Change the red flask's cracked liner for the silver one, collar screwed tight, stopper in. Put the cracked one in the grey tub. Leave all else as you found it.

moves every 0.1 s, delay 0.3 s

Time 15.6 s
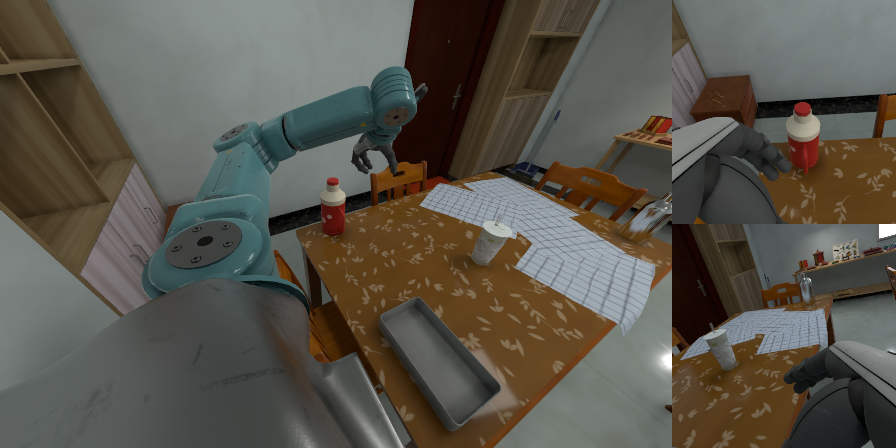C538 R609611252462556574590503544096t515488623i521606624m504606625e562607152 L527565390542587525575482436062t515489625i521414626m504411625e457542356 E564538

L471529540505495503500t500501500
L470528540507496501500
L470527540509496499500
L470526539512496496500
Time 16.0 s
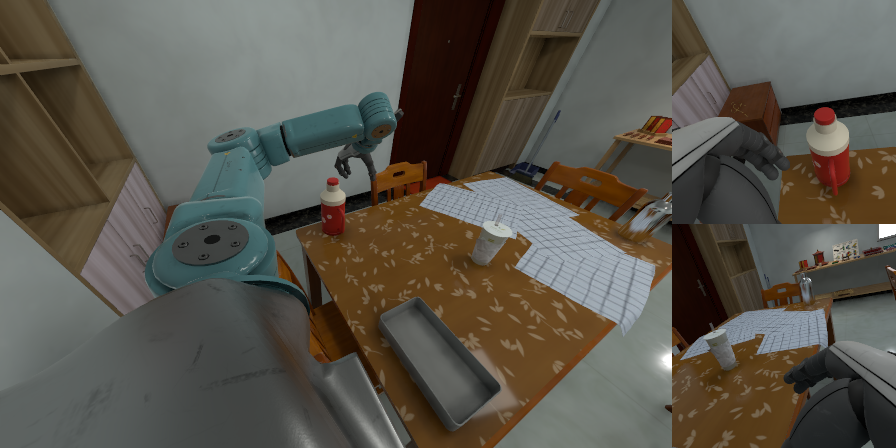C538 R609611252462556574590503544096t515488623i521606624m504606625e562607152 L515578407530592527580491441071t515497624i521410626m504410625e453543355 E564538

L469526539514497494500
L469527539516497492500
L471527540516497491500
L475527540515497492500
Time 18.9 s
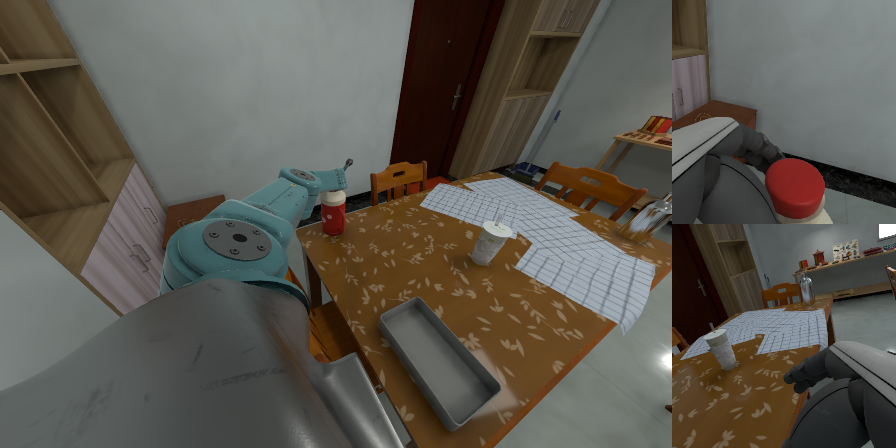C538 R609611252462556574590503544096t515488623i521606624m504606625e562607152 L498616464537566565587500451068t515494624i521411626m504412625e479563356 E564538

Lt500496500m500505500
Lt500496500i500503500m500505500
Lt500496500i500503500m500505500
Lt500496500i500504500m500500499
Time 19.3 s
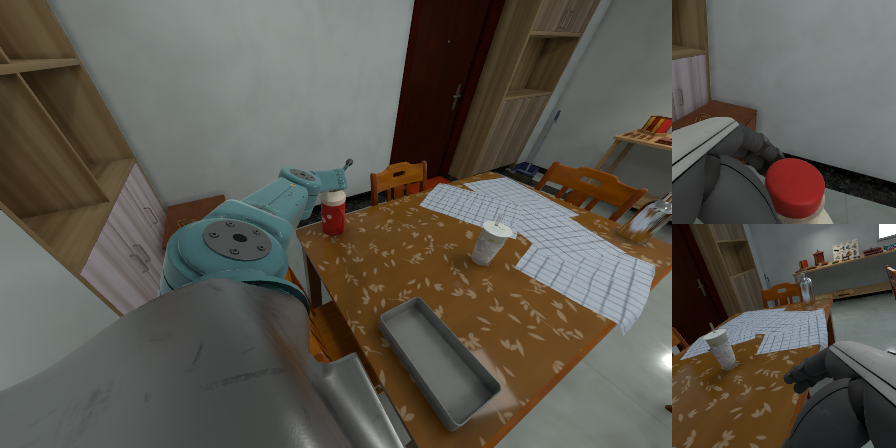C538 R609611252462556574590503544096t515488623i521606624m504606625e562607152 L498616464537566565587500451058t515489624i521415626m504418625e479563356 E564538

Lt500501500m500499500
Li500504500
Li500505500
Li500505500
Lt500490499i500506499m500504499
Lt502469494i499518496m500510498
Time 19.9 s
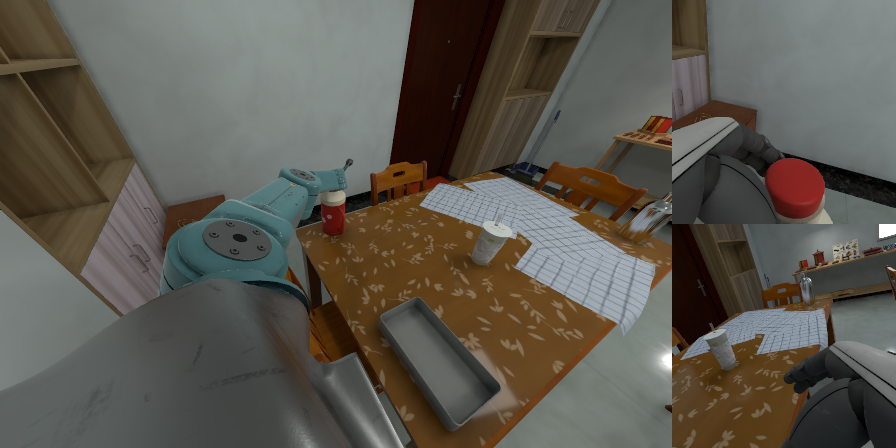C538 R609611252462556574590503544096t515488623i521606624m504606625e562607152 L498616464537566565587500451053t515488624i521421626m504419626e479563355 E564538

Lt504453484i499530491m500516496
Lt505451481i499534489m500517495
Lt505450479i499536487m501520494
hold
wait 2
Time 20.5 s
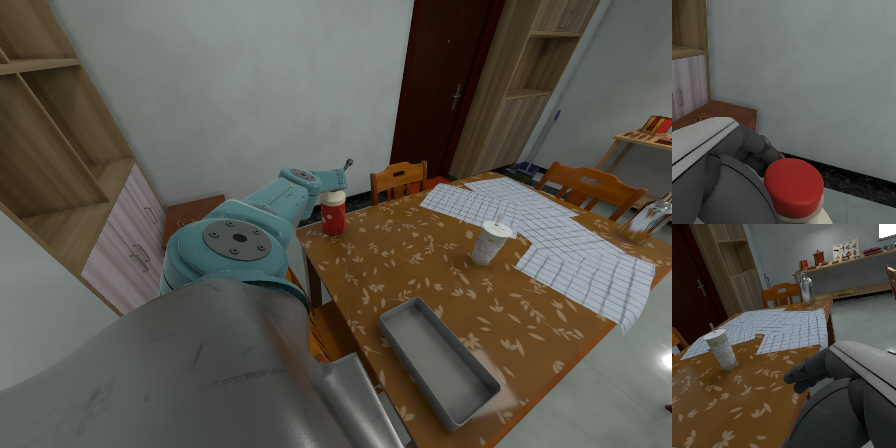C538 R609611252462556574590503544096t515488623i521606624m504606625e562607152 L498616464537566565587500451046t515483624i521423625m504421625e479563356 E564538

hold
L500490499
L502480497
L506471489501502499500
L512468478500505499500
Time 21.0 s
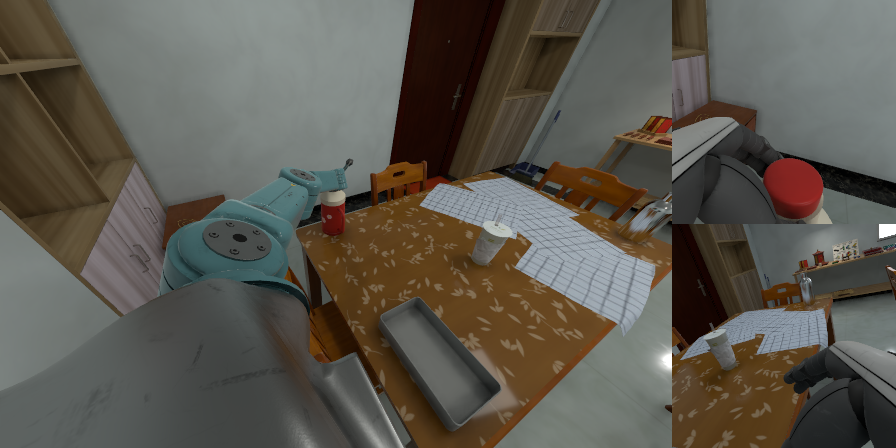C538 R609611252462556574590503544096t515488623i521606624m504606625e562607152 L498616464537566565587500450046t515483624i520423625m504421625e478562356 E564538

L517470467500508500500
L522475460500510500500
L526481456500511499500
L528485454500512499500
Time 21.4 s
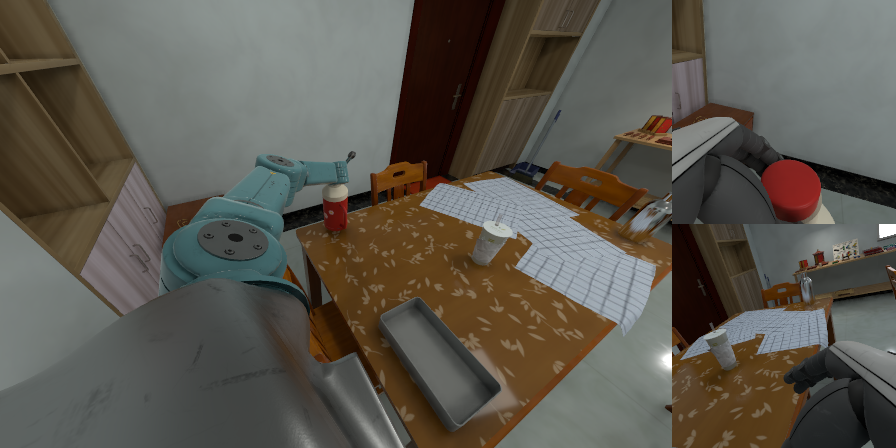C538 R609611252462556574590503545096t515488623i521606624m504606625e562607152 L502605458540566563585500447046t514483624i519423625m504421625e462552356 E564538

L529487453500512500500
L529488453500512500500
L529488453500512500500
L529488453500512500500
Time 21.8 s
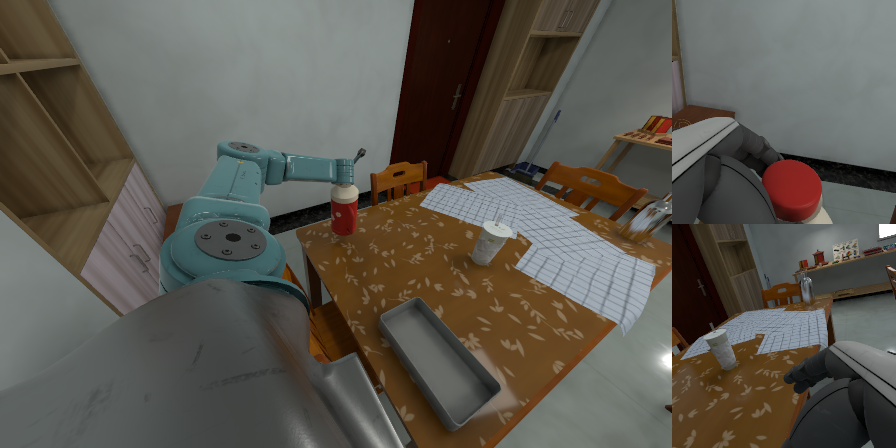C538 R609611252462556574590503545096t515488623i521606624m504606625e562607152 L513598439549566557575500434046t514483624i519423625m504421625e451547354 E564538

L529489454499512499500
L529489454499512499500
L529489454500512500500
L528489453500512500500
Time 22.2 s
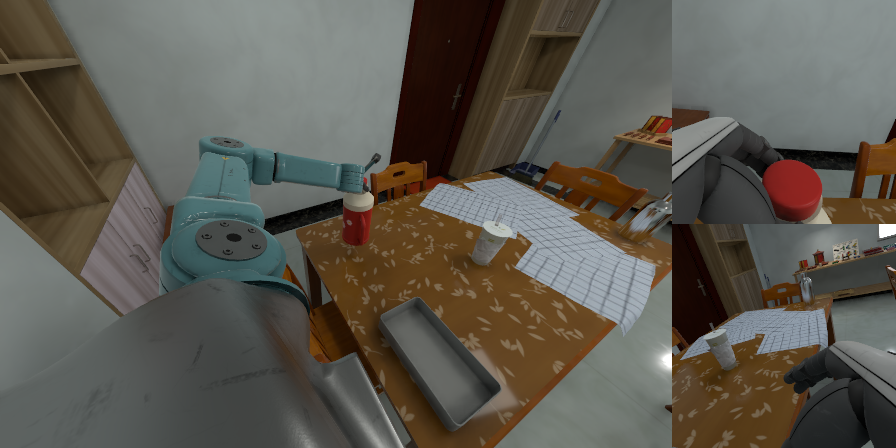C538 R609611252462556574590503545096t515488623i521606624m504606625e562607152 L525594419558566548563501422046t514483624i519423625m504421625e447545353 E564538

L528489453500512500500
L528488454500512500500
L529489454500512500500
L529489454500512500500
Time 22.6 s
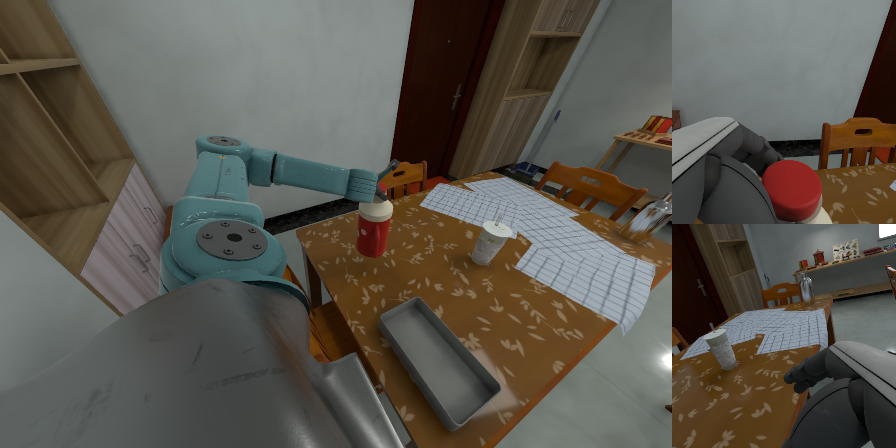C538 R609611252462556574590503544096t515488623i521606624m504606625e562607152 L537590399565566537549500413046t514483624i519423625m504421625e448545353 E564538

L528489453500511500500
L528489453499511500500e522502507
L528490454499512500500e524501506
L529489455500512499500
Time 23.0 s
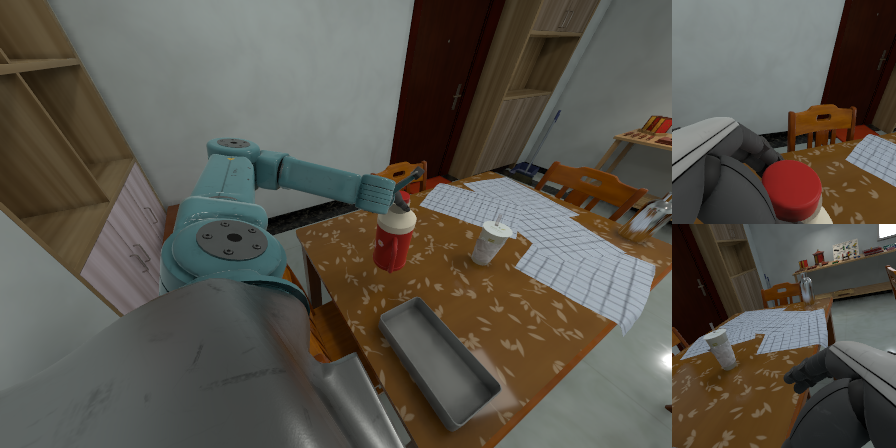C538 R609611252462556574590503544096t515488623i521606624m504606625e562607152 L549586379570566526534501406046t514483624i519423625m504421625e454548355 E564538

L528490454500512500500
L528489453500512500500
L528489453500511500500
L528489454500511500500
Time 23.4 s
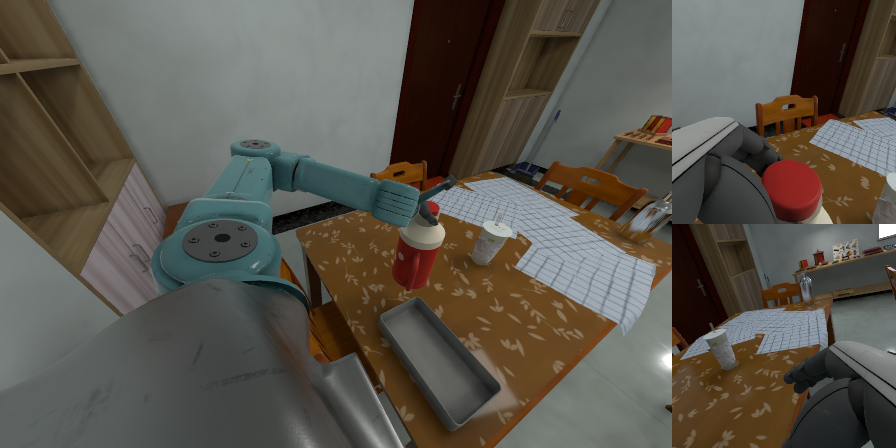C538 R609610252462556574590503544096t515488623i521606624m504606625e562607152 L561582359574566513517500402046t514483624i519423625m504421625e466549357 E564538

L528490455500511500500
L527490457500511499500
L522491464500509499500
L515493474500507500500t508450478i501535488
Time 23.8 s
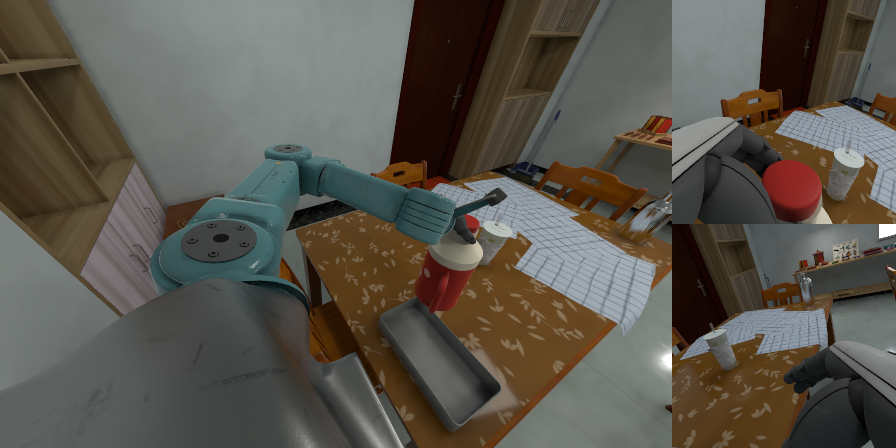C538 R609610252462556574590503544096t515488623i521606624m504606625e562607152 L573578339575566501501500400046t514483624i519423625m504421625e483551357 E564538

L508496486
hold
L500498499
hold
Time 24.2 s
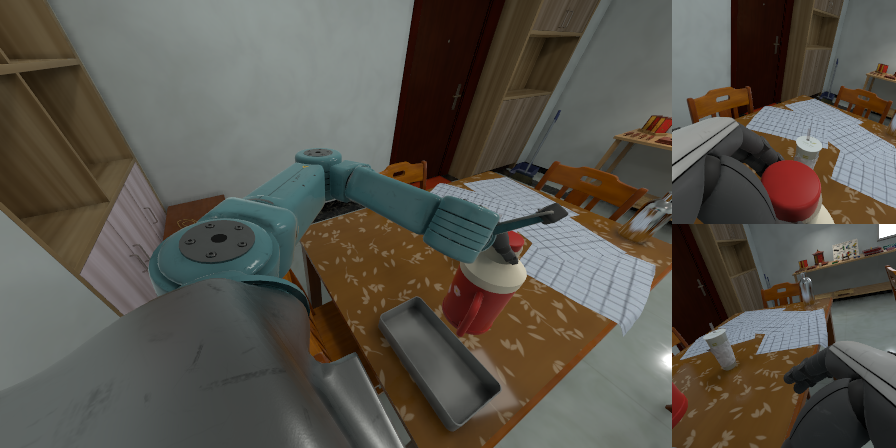C538 R609611252462556574590503544096t515488623i521606624m504606625e562607152 L582575325574566492489500401046t514483624i521423625m504421625e494552355 E564538

hold
L499499500
hold
hold
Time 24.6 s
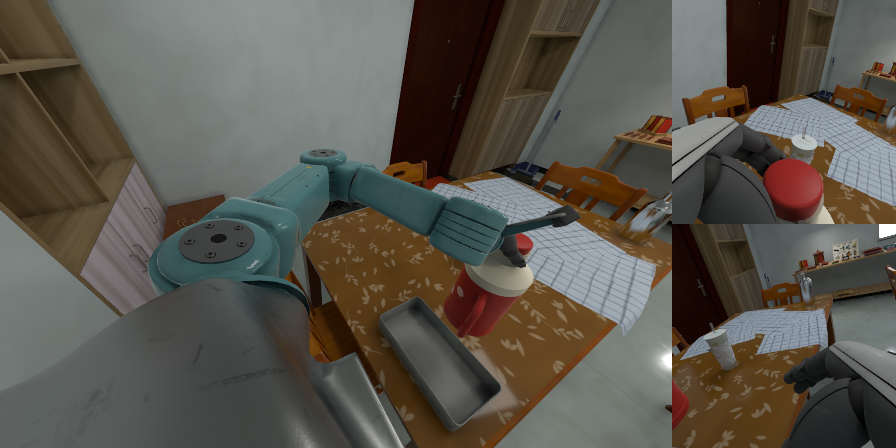C538 R609610252462556574590503544096t515488623i521606624m504606625e562607152 L582575324574566492489500401046t515483624i523423625m505421625e495552355 E564538

E498501
E485503
E460507
E429513
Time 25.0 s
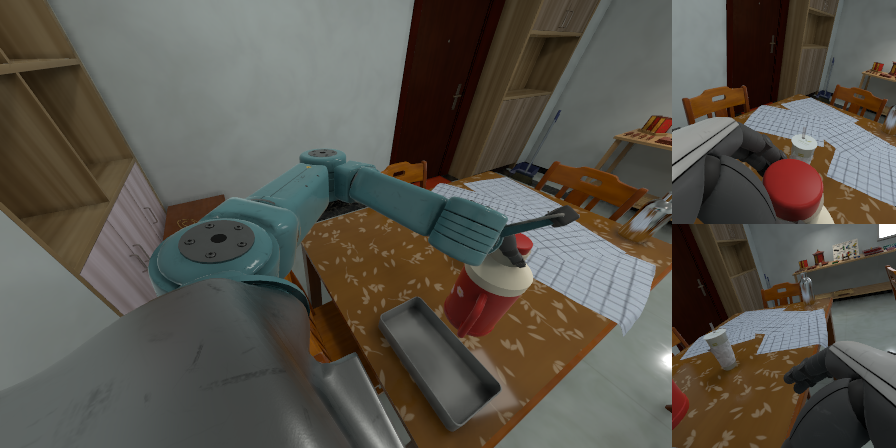C538 R609610252462556574590503545096t515488623i521606624m504606625e562607152 L582575325574566492489500401046t515483624i523423625m505421625e494552355 E564538

Lt508450478m499520494 E398518
E373523
E356526
E349528
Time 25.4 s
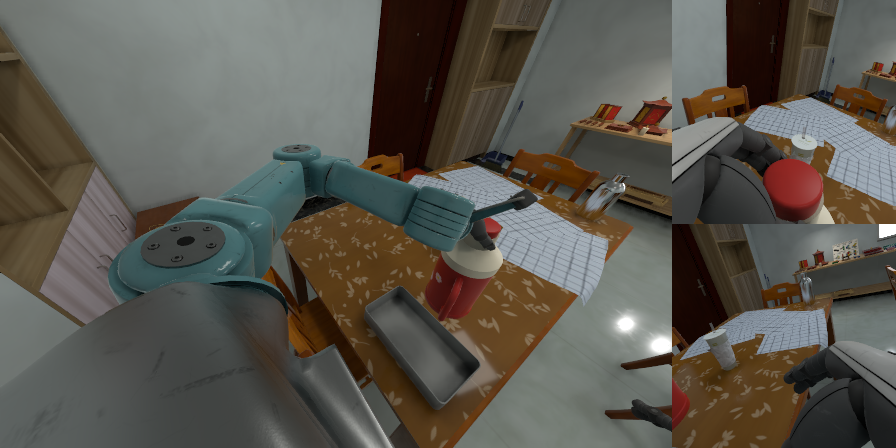C540 R602610273448556565579503561096t515488623i521606624m504606625e576606166 L562574339575566507509500400046t515483624i523423625m505421625e470551352 E553540

E352527
E365525
E387521
E417515
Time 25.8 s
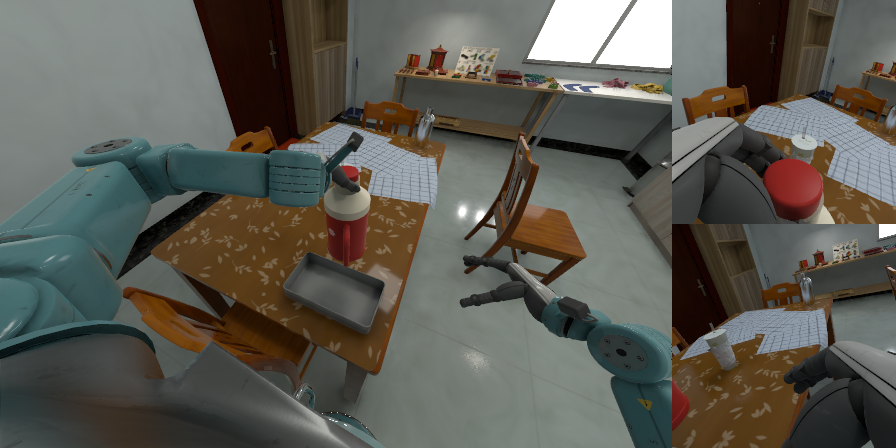C547 R557607325420556522529503596096t515488623i521606624m504606625e598604222 L486572355557566549565500424046t516483624i523423625m504421625e404549312 E517547

E451509
hold
hold
hold
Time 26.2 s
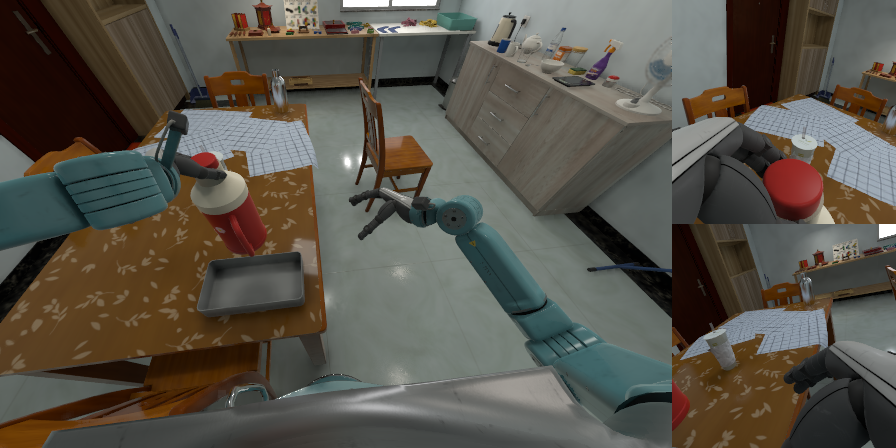C552 R507606341419556483482503598096t515488623i521606624m504606625e591602269 L430570335528566569593500462046t516483624i523423625m504421625e377547259 E490552

hold
hold
hold
hold
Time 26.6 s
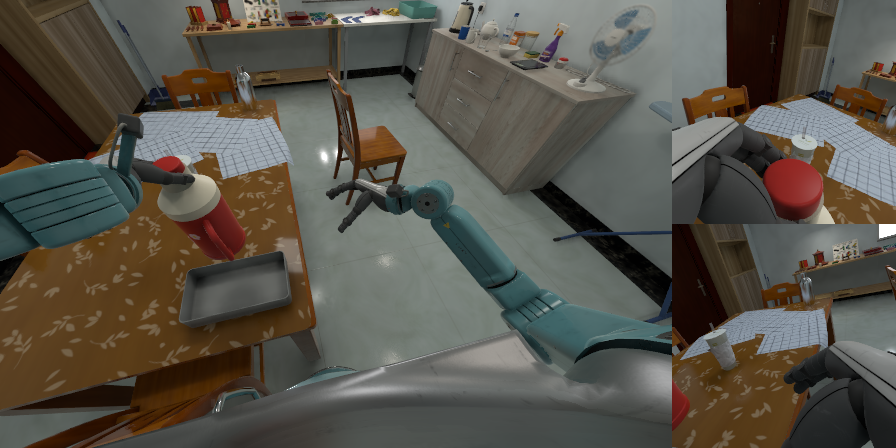C552 R501605342420556479477503597096t515488623i521606624m504606625e588602274 L425570332524566571594500467046t516483624i523423625m504421625e375547253 E487552

B501497504
B502492511
B504486519
B506480526
B508475533
B510470541
B512466547
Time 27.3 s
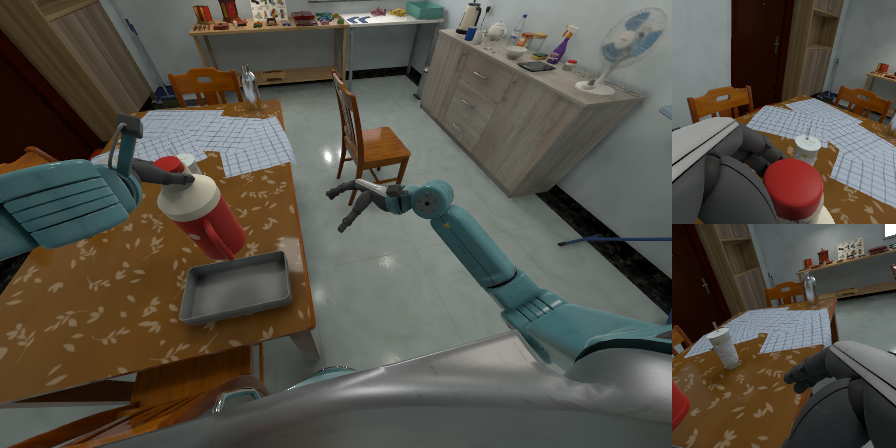C552 R501605342420556479477503597096t515488623i521606624m504606625e589602275 L425570332525566571594500467046t516483624i523423625m504421625e376547252 E487552

B513462553
B514458559
B516453564
B518450569
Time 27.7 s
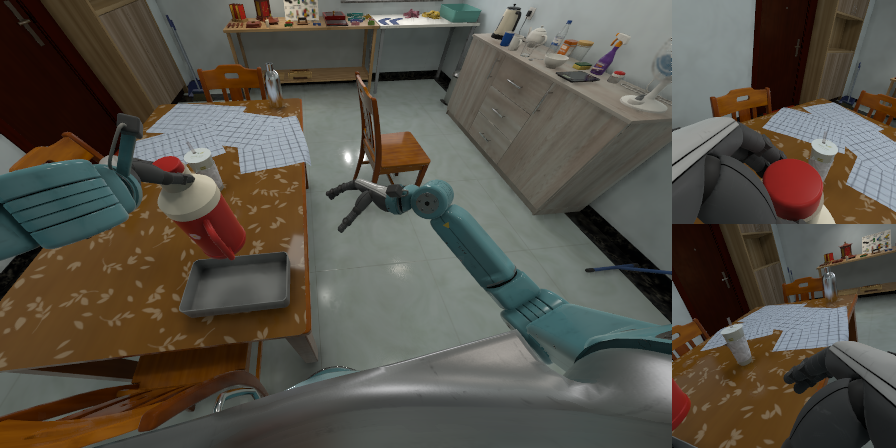C552 R501605342420556479477503597096t515488623i521606624m504606625e589602277 L425570332525566571594500467046t516483624i523423625m504421625e377547251 E487552

B519448573
B520446576
B521444578
B521442580
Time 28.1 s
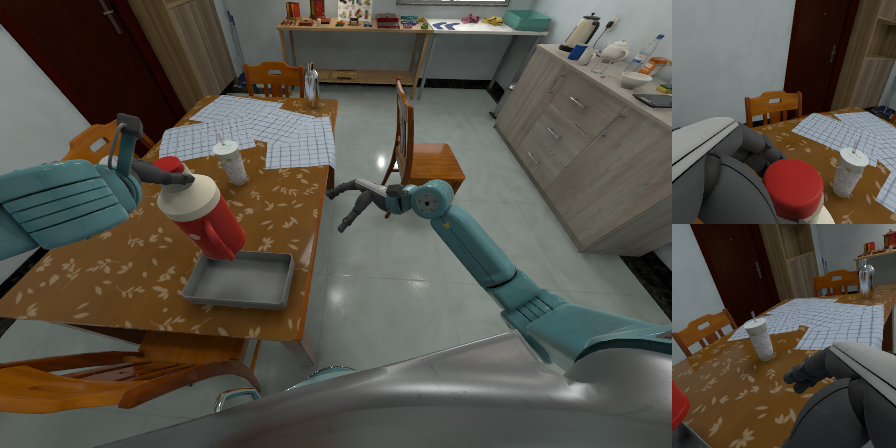C552 R501605342420556479477503597096t515488623i521606624m504606625e589602278 L425570332524566571594500467046t516483624i523423625m504421625e377547251 E487552

B521441581
B522441582
B522442582
B521442581
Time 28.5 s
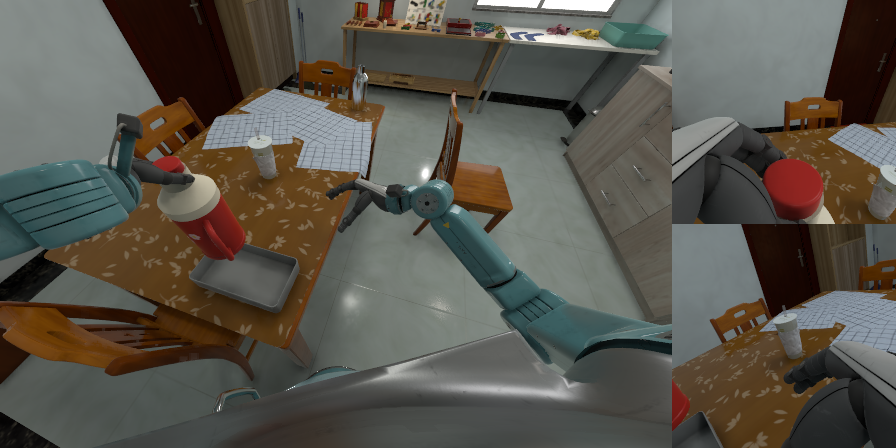C552 R501605342420556479477503597096t515488623i521606624m504606625e590602278 L425570332524566571594500467046t516483624i523423625m504421625e377547251 E487552

B521443579
B520445577
B519447573
B518450569
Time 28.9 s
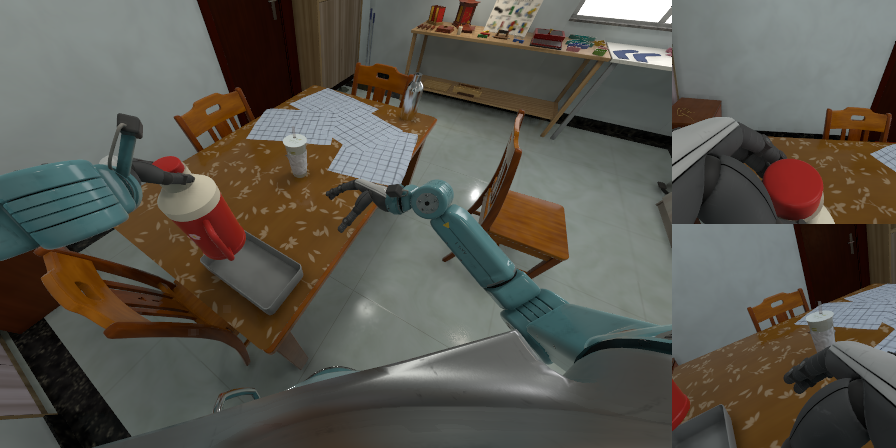C552 R501605342420556479477503597096t515488623i521606624m504606625e590602278 L425570332524566571594500467046t516483624i523423625m504421625e377547251 E487552

B517453565
B515457561
B513461555
B512465548
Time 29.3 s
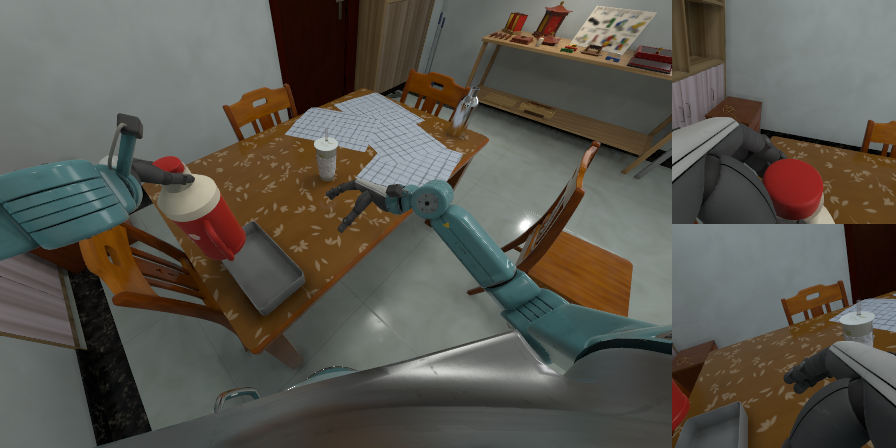C552 R501605342420556479477503597096t515488623i521606624m504606625e589602277 L425570332524566571594500467046t516483624i523423625m504421625e377547251 E487552

B510469542
B508474535
B506480528
B505485521
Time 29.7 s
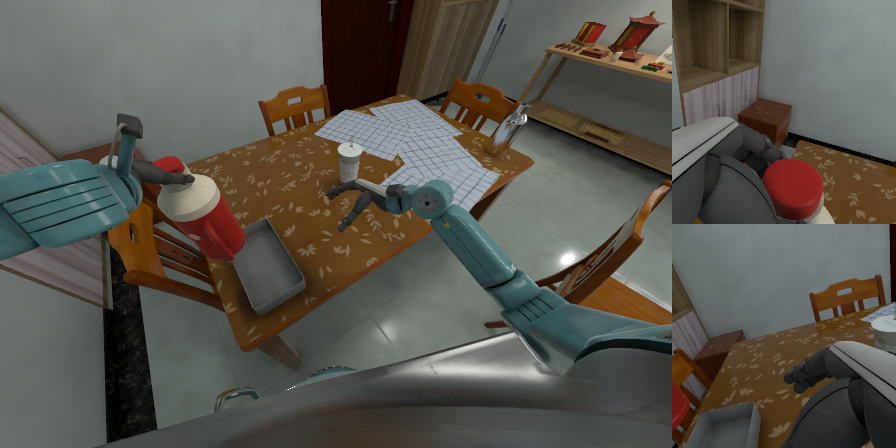C552 R501605342420556479477503597096t515488623i521606624m504606625e589602276 L425570332524566571594500467046t516483624i523423625m504421625e376547252 E487552

B503491513
B501496505
Li497536488m501520495
B500498500
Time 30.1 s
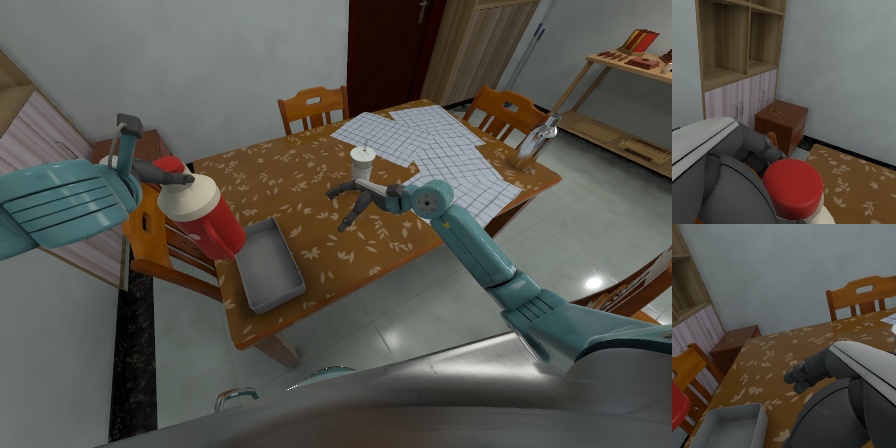C552 R501605342420556479477503597096t515488623i521606624m504606625e588602274 L425570332524566571594500467046t516483624i523423625m504421625e375547253 E487552

B501496501
B501495502
B501494503
B501492503
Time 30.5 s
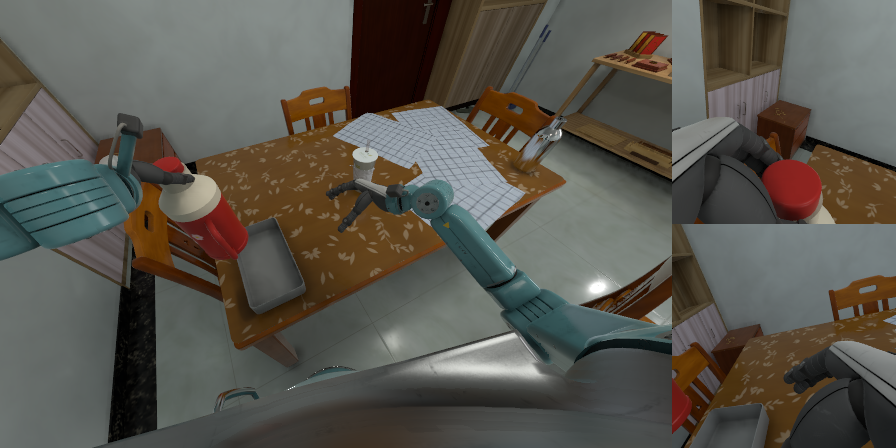C552 R501605342420556479477503597096t515488623i521606624m504606625e589602274 L425570332524566571594500467046t518483624i516423625m502422625e376547253 E487552

Lt502450478i504535489m503518495 B501491503
B502491503
B502490503
B502490504
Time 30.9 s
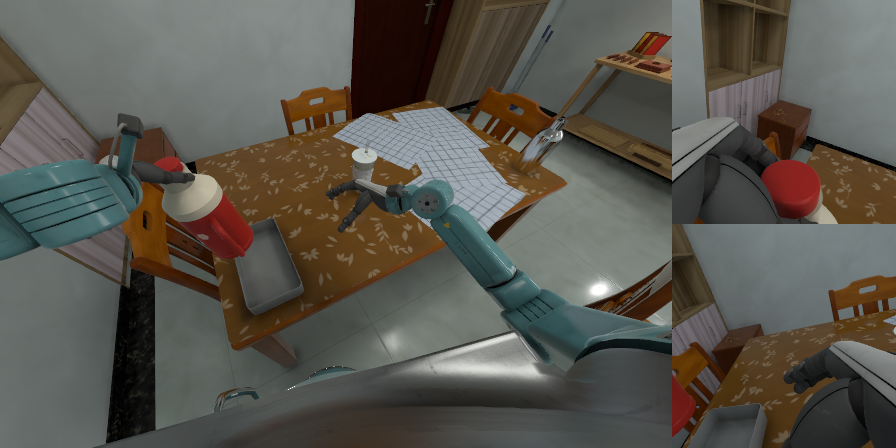C552 R501605342420556479477503597096t515488623i521606624m504606625e589602274 L425570332524566571594500467046t519483624i516423625m502423625e376547253 E487552

B501490504
Lt503450478i501536488 B501490503
B502491503
B502492503
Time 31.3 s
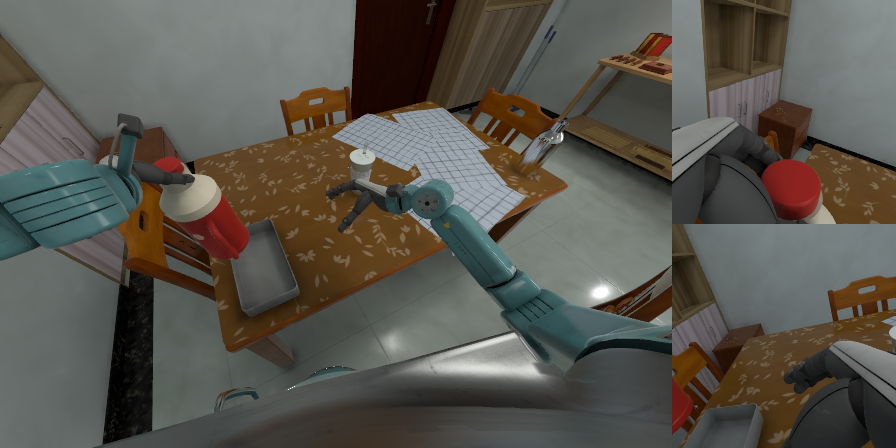C552 R501605342420556479477503597096t515488623i521606624m504606625e589602274 L425570332524566571594500467046t516483624i519423625m503422625e376547253 E487552

B501492503
B501493502
B501495502
B501496501
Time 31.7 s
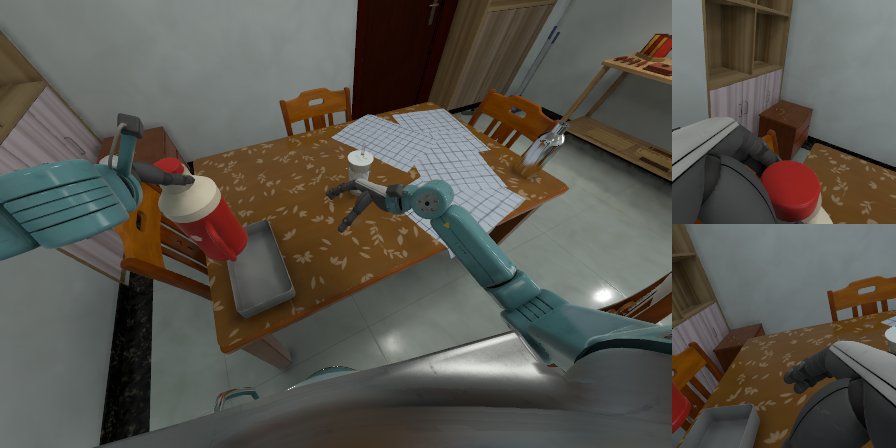C552 R501605342420556479477503597096t515488623i521606624m504606625e589602274 L425570332524566571594500467046t514484624i517423625m503421625e376547253 E487552

hold
hold
B500499501
B500497501
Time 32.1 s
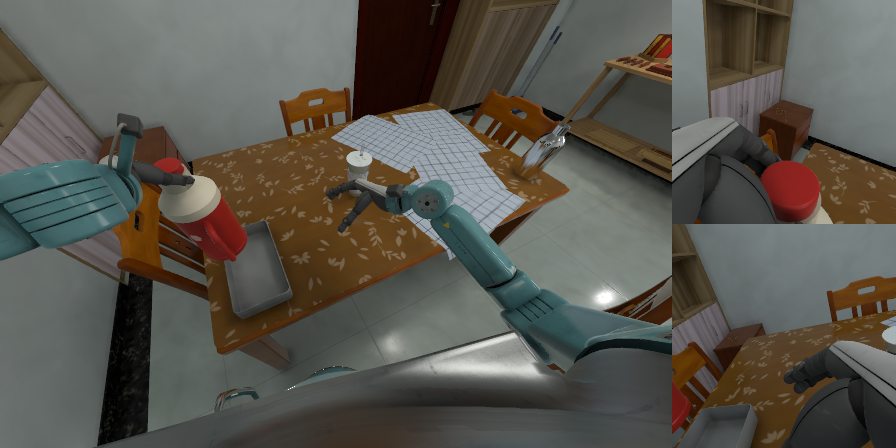C552 R501605342420556479477503597096t515488623i521606624m504606625e589602274 L425570332524566571594500467046t513484624i517423625m503421625e375547253 E487552

B500496501
B501495502
B501494503
B501492503
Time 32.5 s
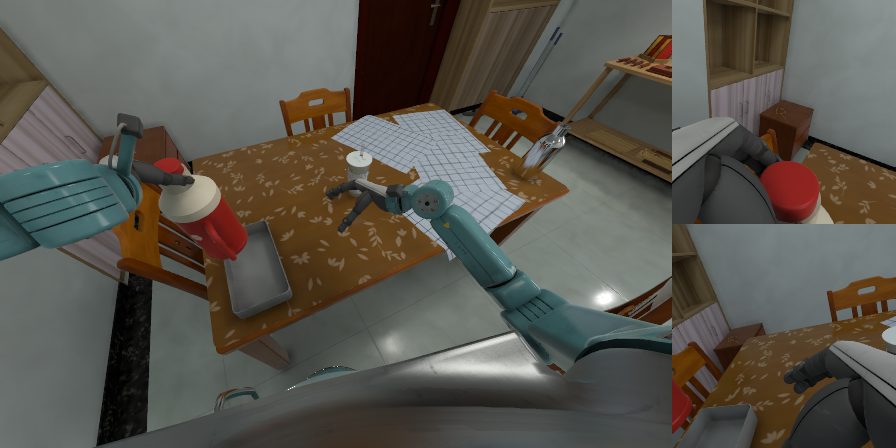C552 R501605342420556479477503597096t515488623i521606624m504606625e589602274 L425570332524566571594500467046t513484624i517423625m503421625e376547253 E487552

B502491503
B502491503
B502491503
B501490503
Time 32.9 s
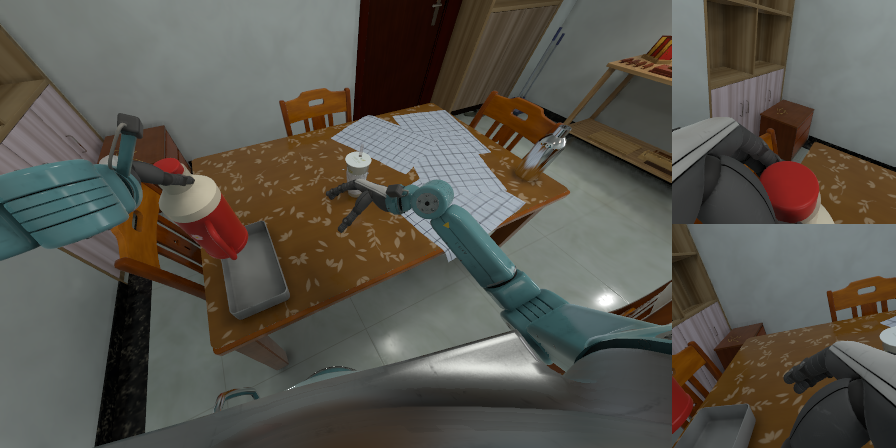C552 R501605342420556479477503597096t515488623i521606624m504606625e589602274 L425570332524566571594500467046t513484624i517423625m503421625e376547253 E487552

B501490503
B502490504
B502491504
B501492503
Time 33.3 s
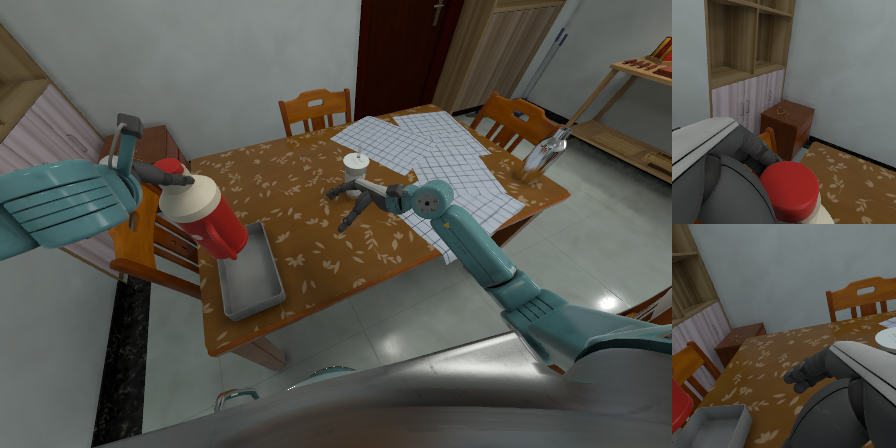C552 R501605342420556479477503597096t515488623i521606624m504606625e589602274 L425570332524566571594500467046t513484624i517423625m503421625e376547253 E487552

B501493502
B501494502
B501495502
B501496501
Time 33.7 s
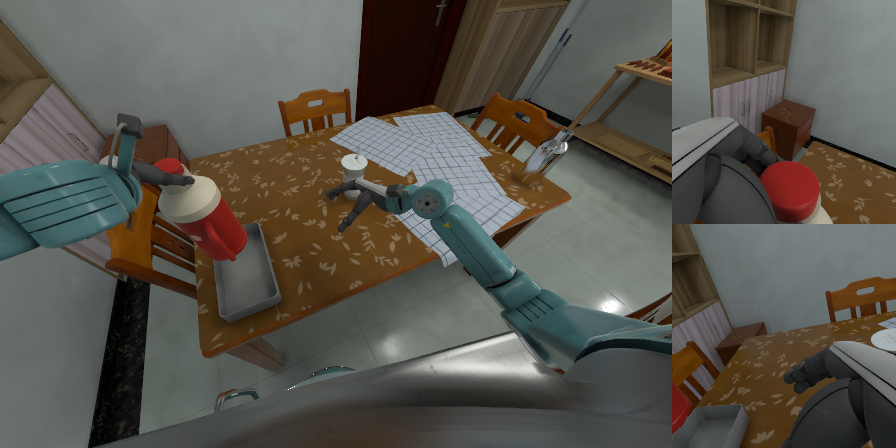C552 R501605342420556479477503597096t515488623i521606624m504606625e589602274 L425570332524566571594500467046t513484624i517423625m503421625e376547253 E487552

hold
hold
B500499501
B500497501
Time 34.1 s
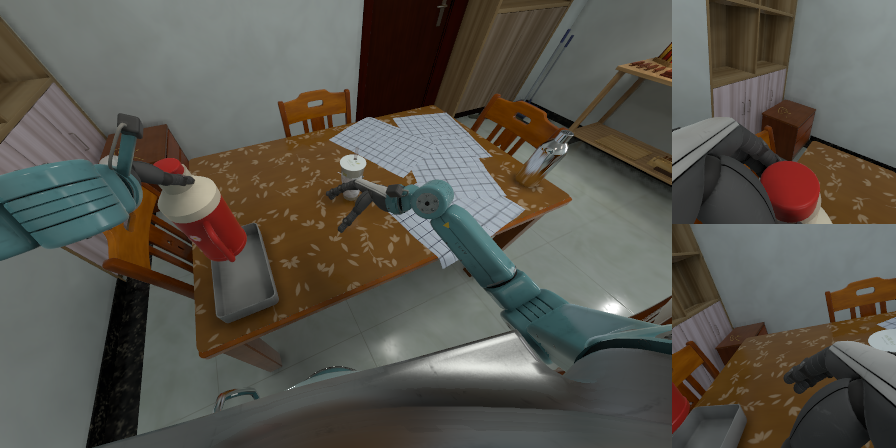C552 R501605342420556479477503597096t515488623i521606624m504606625e588602274 L425570332524566571594500467046t513484624i517423625m503421625e375547253 E487552

B500496501
B501494502
B502493503
B502492503
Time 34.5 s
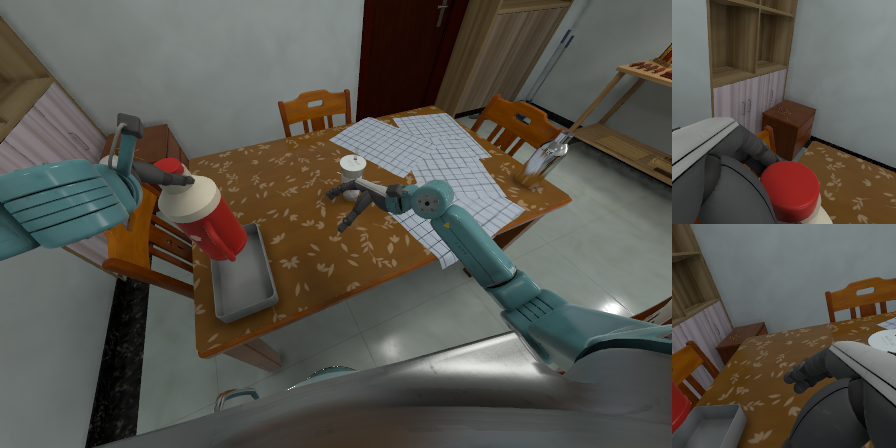C552 R501605342420556479477503597096t515488623i521606624m504606625e589602274 L425570332524566571594500467046t513484624i517423625m503421625e376547253 E487552

Lt505450479m501520494 B501491503
B501490503
B501490503
B502490503
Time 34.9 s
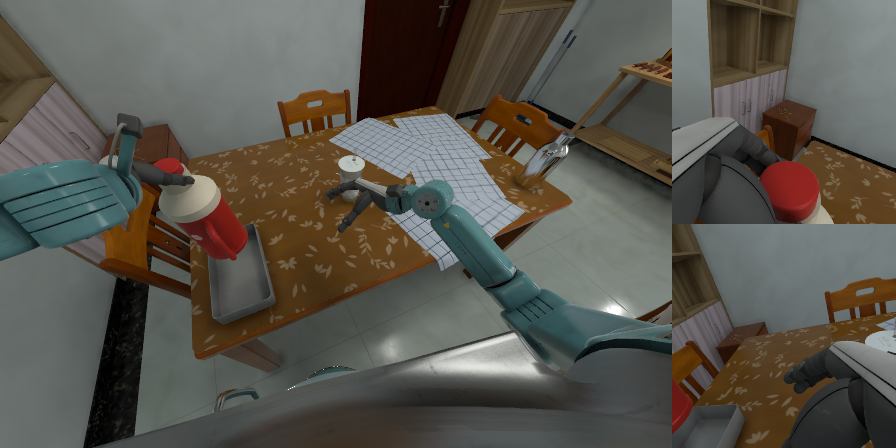C552 R501605342420556479477503597096t515488623i521606624m504606625e589602274 L425570332524566571594500467046t513484624i517423625m503421625e376547253 E487552

B502490504
B502491504
B501492503
B501492502
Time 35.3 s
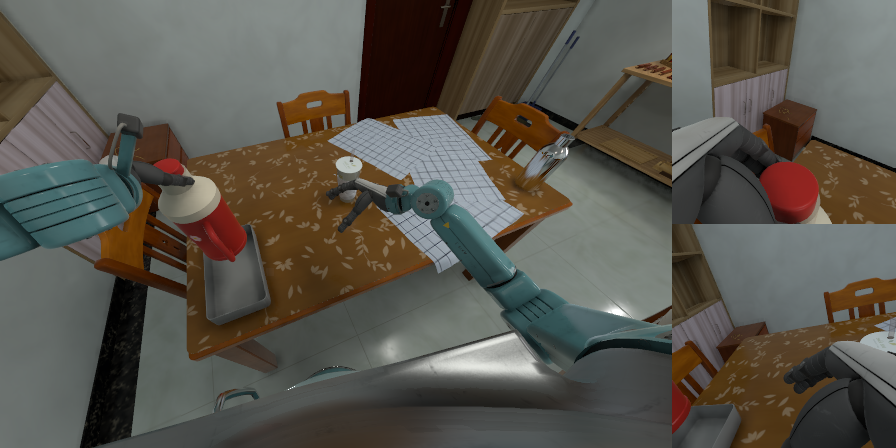C552 R501605342420556479477503597096t515488623i521606624m504606625e589602274 L425570332524566571594500467046t512484624i516423625m502421625e376547253 E487552

B501493502
B501495502
B501496502
hold
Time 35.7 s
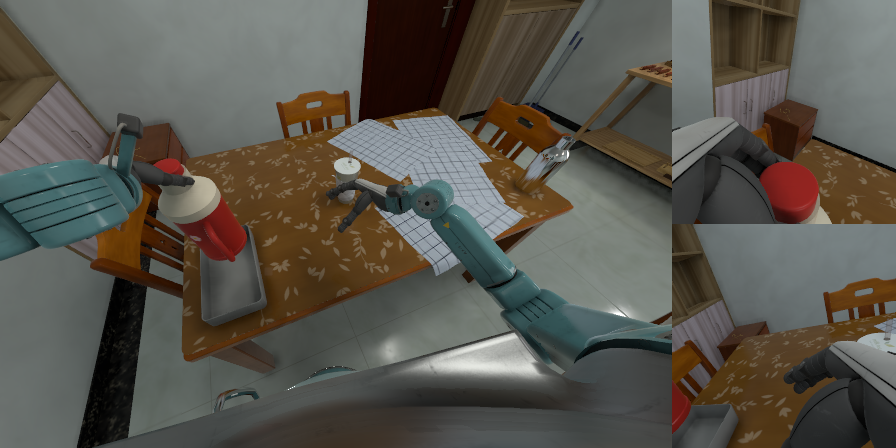C552 R501605342420556479477503597096t515488623i521606624m504606625e589602274 L425570332524566571594500467046t511484624i516423625m502421625e376547253 E487552

B500499500
B500499500
B500498501
B501496501
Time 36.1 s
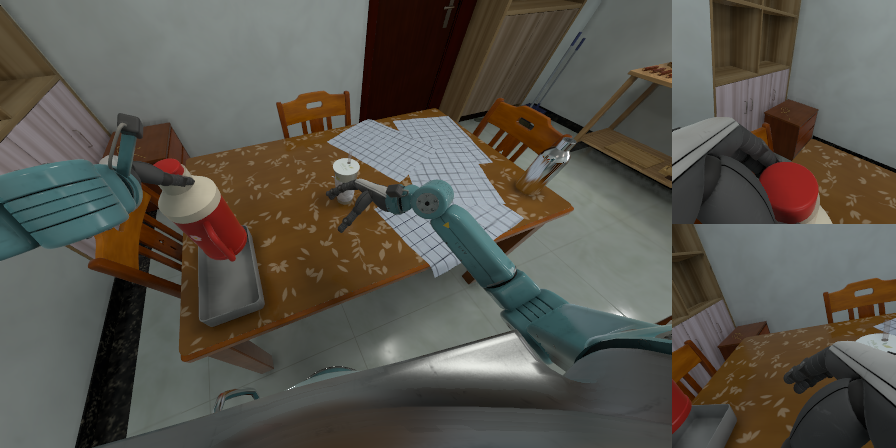C552 R501605342420556479477503597096t515488623i521606624m504606625e588602273 L425570332524566571594500467046t511484624i516423625m502421625e375547253 E487552

B501495502
B501494502
B501492503
B501491503
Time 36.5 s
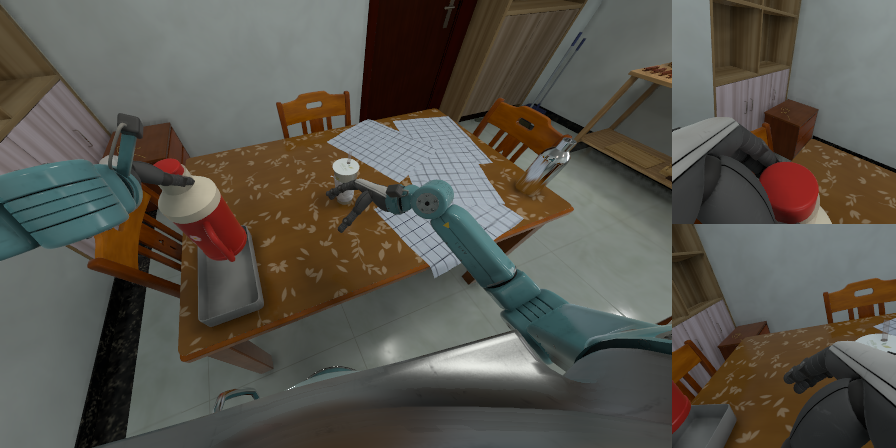C552 R501605342420556479477503597096t515488623i521606624m504606625e589602274 L425570332524566571594500467046t511484624i516423625m502421625e376547253 E487552

B502491503
B502491503
B502490504
B501490504
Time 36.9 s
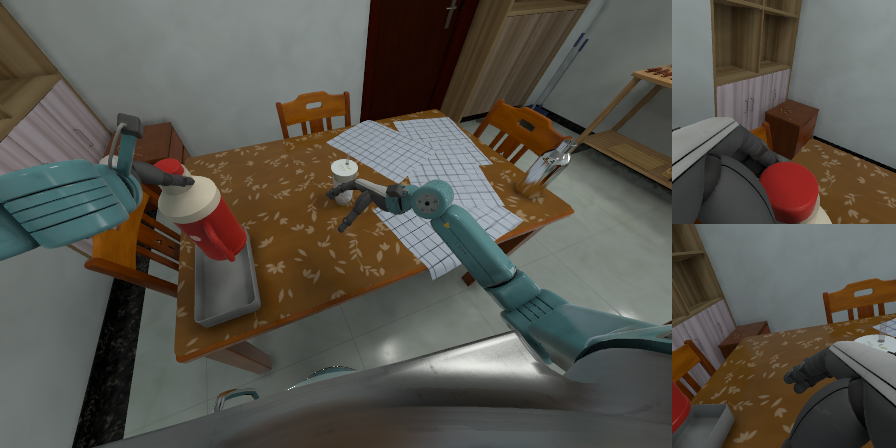C552 R501605342420556479477503597096t515488623i521606624m504606625e589602274 L425570332524566571594500467046t511484624i516423625m501421625e376547253 E487552

B501490503
B502491503
B502491503
B501492503
